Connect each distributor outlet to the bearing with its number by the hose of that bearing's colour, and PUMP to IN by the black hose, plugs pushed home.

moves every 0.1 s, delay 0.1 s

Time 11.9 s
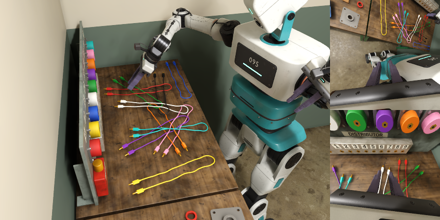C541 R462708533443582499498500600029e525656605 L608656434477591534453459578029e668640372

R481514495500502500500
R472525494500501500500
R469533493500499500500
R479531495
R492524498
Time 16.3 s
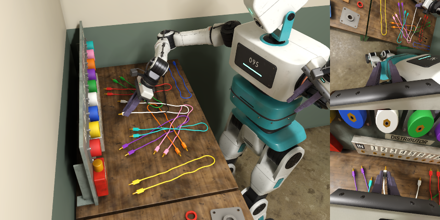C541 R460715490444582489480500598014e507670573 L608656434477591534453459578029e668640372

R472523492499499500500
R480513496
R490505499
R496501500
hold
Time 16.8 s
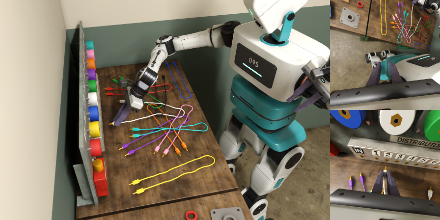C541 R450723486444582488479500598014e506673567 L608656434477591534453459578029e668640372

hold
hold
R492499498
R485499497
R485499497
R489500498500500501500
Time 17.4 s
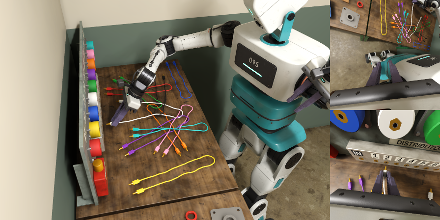C541 R446723485444582488479500598014e506673565 L608656434477591534453459578029e668640372

R492500498
R492500498
R491499498
R491499499
R491499499
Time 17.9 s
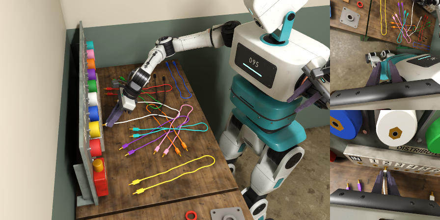C541 R442723484444582488479500598014e505673563 L608656434477591534453459578029e668640372

hold
hold
hold
R489499498
R483499497
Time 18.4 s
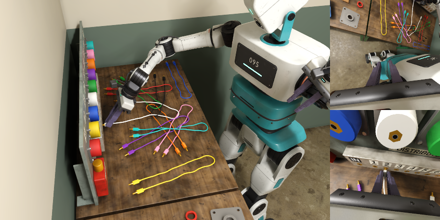C541 R441723484445582488479500598014e505673562 L608656434477591534453459578029e668640372

R479499496
R475498496
R474498496
R476497496
R478497496
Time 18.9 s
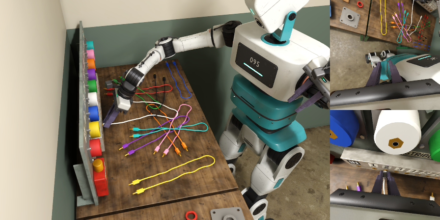C541 R439723483448585490479499598014e504672559 L609656434477591533453459578029e668640372

hold
hold
R487497498e500497506
R494498500e501499510
R498498500
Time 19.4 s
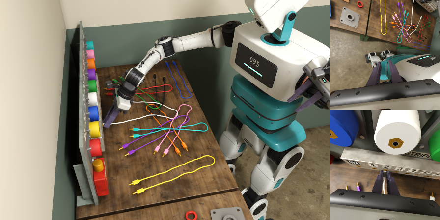C541 R439723483446584489479500598014e504672560 L608656434477591534453459578029e668640372

R501499500499500504514
hold
hold
hold
R501499501
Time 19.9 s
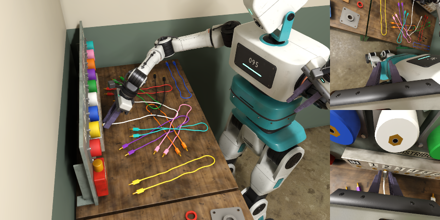C541 R439723483444582488479500598028e504672561 L608656434477591534453459578029e668640372

hold
hold
hold
R504491501
R510481502
R522472505500503500500
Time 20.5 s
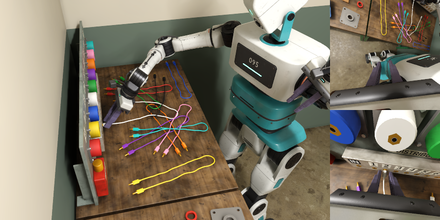C541 R440721484443582488479500598028e505672562 L608656434477591534453459578029e668640372

R533472507500507499500
R542491508500512499500
R547512509500516500500
R548523509501517500500e503515490
R543524508501515499500e503514489
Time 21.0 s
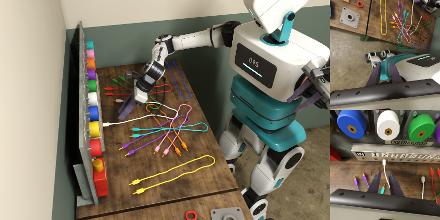C541 R458714487442582497495501600028e505672563 L608656434477591534453459578029e668641372

R528523504500509499500
R511521502
R502513501
R500505500
hold
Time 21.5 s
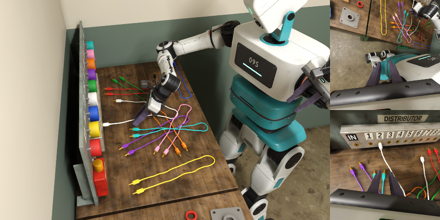C541 R471725490443582505509500600028e507678561 L608656434477591534453459578029e668640372

hold
hold
R500507499
R500515499500498500500
R501522499500497500500
R501525500500498500500
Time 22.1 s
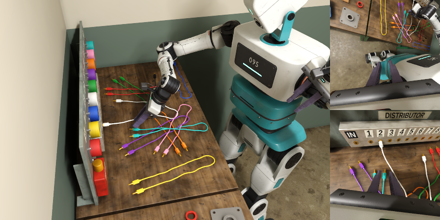C541 R471728489443582504508500600028e507679561 L608656434477591534453459578029e668640372

R500521500
R500514499500499500500
R500506499
R500504500500500500472
hold
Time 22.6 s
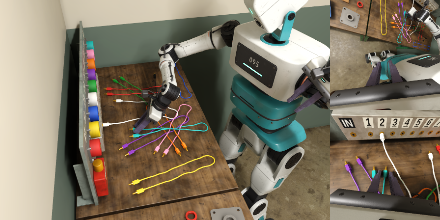C541 R471736489442582503506500600028e509682562 L608656434477591534453459578029e668640372

hold
hold
hold
hold
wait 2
R500493500
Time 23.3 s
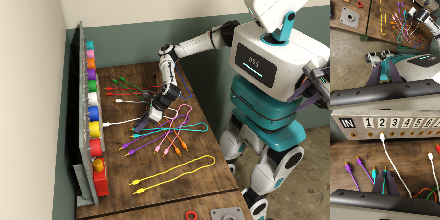C541 R471736489442581504506500600014e509683562 L608656434477591534453459578029e668640372

R500479500e494487500
R499457500e491480499
R499446504500499500500
R492459524500495500500
R483479545501491500500
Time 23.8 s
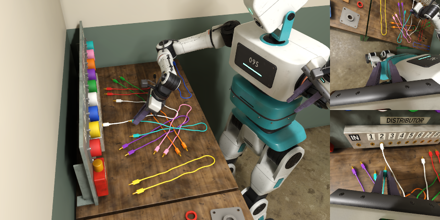C541 R471720489442582503505501600014e506676562 L608656434477591534453459578029e668640372

R479491557500490500500
R478495559500491500500
R478495559500493500500
R477495559500494500500
R474498557500493501500
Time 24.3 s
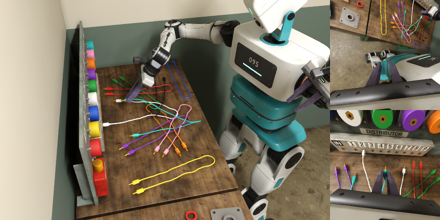C541 R460714518443582493489500599014e518664595 L608656434477591534453459578029e668640372

R471504551500493501500
R467517530500495500500
R464526507
R470523496
R480513495e488507488
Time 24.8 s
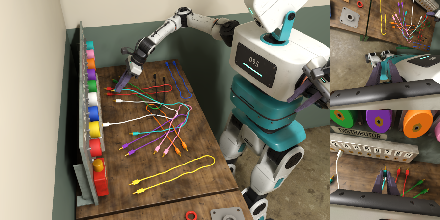C541 R444719538444582487479501598014e527657606 L608656434477591534453459578029e668640372

R491505497e493502493
R497500497500500501500
hold
hold
hold
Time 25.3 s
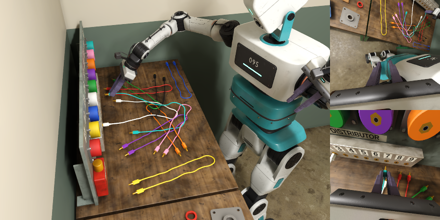C541 R438723537443581488480500598014e524659603 L608656434477591534453459578029e668640372

hold
R493501498
R486502497500501500500
R486501496
R490500497
R492499498
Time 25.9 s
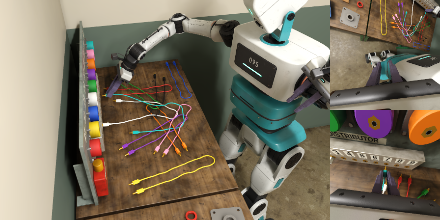C541 R434723536443581489480500598014e522661600 L608656434477591534453459578029e668640372

R492499499
R491500498
R491500498
R492500498
hold
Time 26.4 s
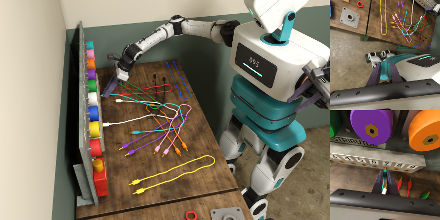C541 R431723535443582489481500598014e520663598 L608656434477591534453459578029e668640372

hold
R490500497
R484499496
R480499495
R478499495
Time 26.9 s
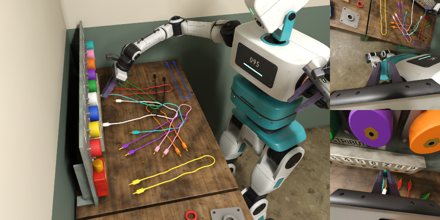C541 R429723535445583489481500598014e518663596 L609656434477591534453459578029e668640372

R478498495
R477498495
hold
hold
R487498497
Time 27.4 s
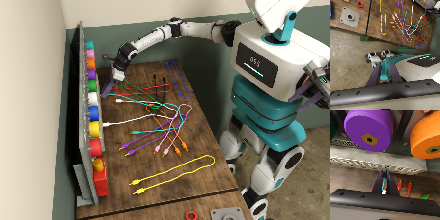C541 R428723535448585490480499598014e517664594 L609656434477591534453459578029e668640372

R494499498
R498499499
R500499499499500504514
R500499499
hold
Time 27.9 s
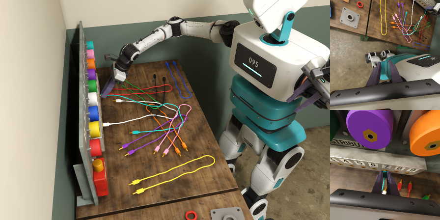C541 R428723535444582489481500598014e518663596 L608656434477591534453459578029e668640372

R501499500
hold
R500501500
hold
hold
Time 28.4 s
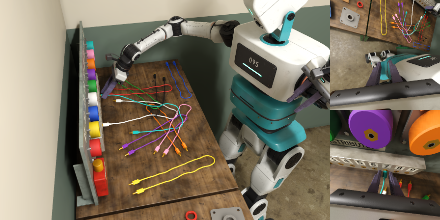C541 R429723535443581489481500598028e519663597 L608656434477591534453459578029e668640372

hold
R505490501
R511479500500499500500
R521471491499496502500
R529471479499492504500
R528484461498489506500
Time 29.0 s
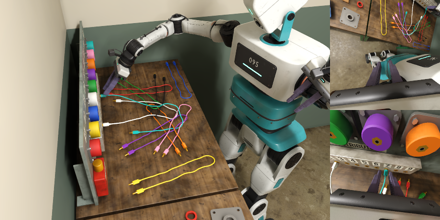C541 R434715533442580487478500598028e521660600 L608656434477591534453459578029e668640372

R523498445498487506500
R521507437499487503500e484514478
R521508437499489501500e480514470
R521507439500490500500
R521507439500491500500
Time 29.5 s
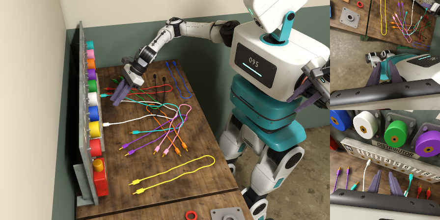C541 R448714502441575471456500590028e514666589 L608656434477591534453459578029e668640372

R521507439500491499500
R521507439501490497500
R520510442503490495500e484507452
R519515449505491494500
R512519468503494496500
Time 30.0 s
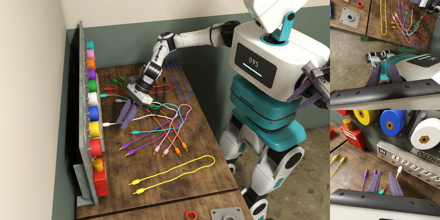C541 R458718472450579464442500582028e507672570 L608656434477591534453460578029e668640372

R505520487501497498500
R501513498
R500504500
hold
hold
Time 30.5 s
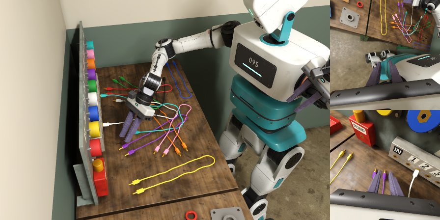C541 R461725463455582464438500578028e505675561 L608656434477591534453459578029e668640372

hold
R500506500500499500500
R500513500500497500500
R499520501500497500500
R499523501500498500500
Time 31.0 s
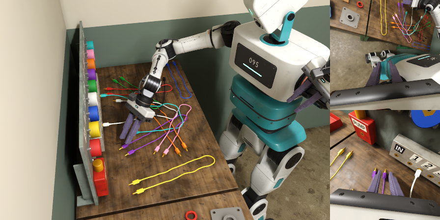C541 R461729464456582463436500577028e506676562 L608656434477591534453459578029e668641372

R500520500
R500513500500499500500
R500505500
hold
R500500500
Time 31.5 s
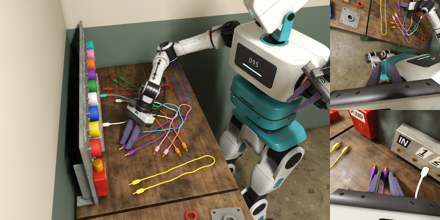C541 R461736464457582462434500575028e507679562 L608656434477591534453459578029e668641372

R500500500500500500472
hold
hold
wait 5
R500490500
R500477500
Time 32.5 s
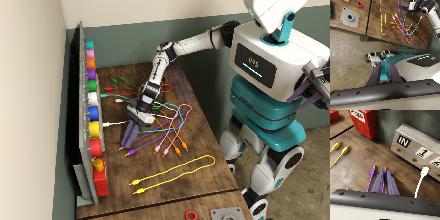C541 R461736464457582462434500575014e507679562 L608656434477591534453459578029e668640372

R500461500e493481500
R500453503500502500500
R498463522500509500500
R496480542500517499500
R497489554500522500500
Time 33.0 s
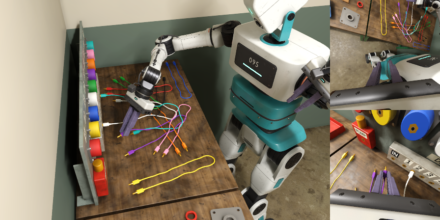C541 R460717470453582466441500581014e506671568 L608656434477591534453459578029e668640372

R499491558501523500500
R497496555501523500500
R491503546500521500500
R480516524500513500500e502500504
R470524504500505500500
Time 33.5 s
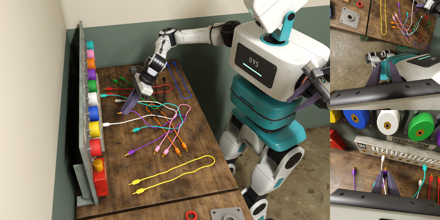C541 R458714496444582485475500597014e509669579 L608656434477591534453459578029e668640372

R473520495
R483511495500500500500
R491504498
R497501499
hold
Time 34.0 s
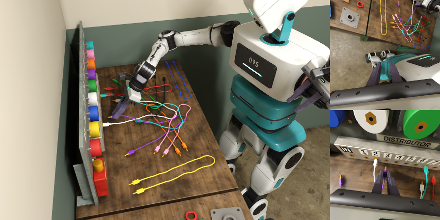C541 R447722496444582488480500598014e508671575 L608656434477591534453459578029e668640372

hold
hold
R493500498
R486501496500499500500
R486500496
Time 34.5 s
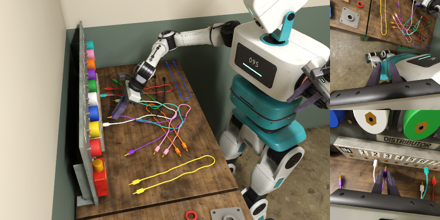C541 R446723496444582488480500598014e508671575 L608656434477591534453459578029e668640372

R490499497
R492499498
R492500499
R491500498
R491500498
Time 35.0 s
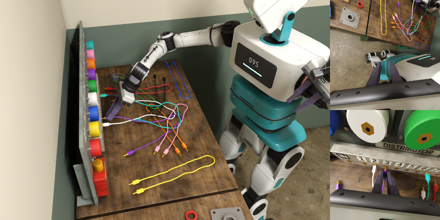C541 R440723494444582488479500598014e507671572 L608656434477591534453459578029e668640372

hold
hold
hold
hold
hold
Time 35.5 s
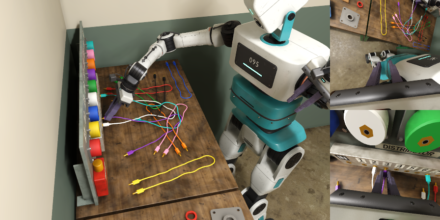C541 R439723494445582488479500598014e507671571 L608656434477591534453459578029e668640372

R489499498
R484499496
R479498496
R476498495
R475497495
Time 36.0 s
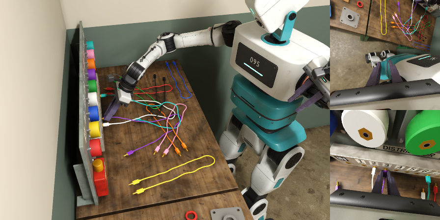C541 R438723494447584489479500598014e506671569 L609656434477591534453459578029e668640372

R477496495
hold
hold
hold
R487497497
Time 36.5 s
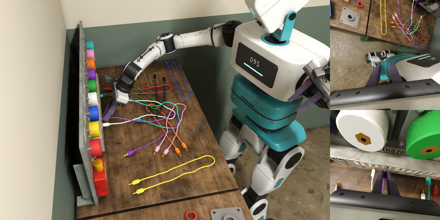C541 R437723494449585489479499598014e506671567 L609656434477591534453459578029e668640372

R495497499
R498498499
R501498500499500503514
hold
R501498499
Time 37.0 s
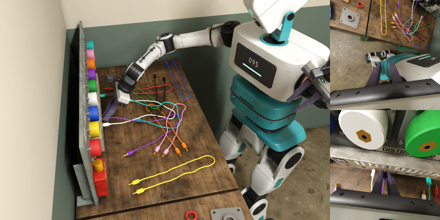C541 R437723494445583488479500598014e506672569 L608656434477591534453459578029e668640372

hold
hold
hold
hold
hold
